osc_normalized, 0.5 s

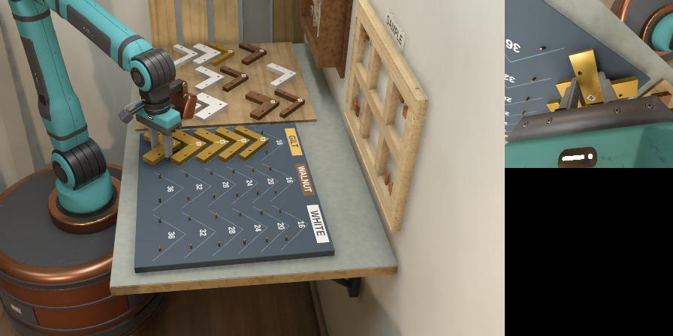R 309 -371 42, 0 0 -100, -63 78 0, 35. Camera 254 -1600 946, 18 76 -62, 97 -23 0

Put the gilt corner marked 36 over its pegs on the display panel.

[0.003, -0.001, -0.040, 0.000, 0.000, 0.000, 1.00]
